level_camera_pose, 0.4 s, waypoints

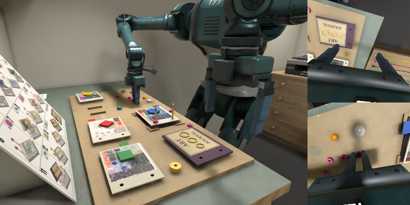R -82 272 819, -1 100 0, 45 1 -89, 17. L 155 151 357, 0 100 0, 45 0 -89, 110. Base. Camera 1097, 0 32 95, 100 1 0
R479568455499600500545501411017 L539538339500600500545500411110 B500500500

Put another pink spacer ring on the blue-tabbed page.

R483560450499600500545500411011 B499500500
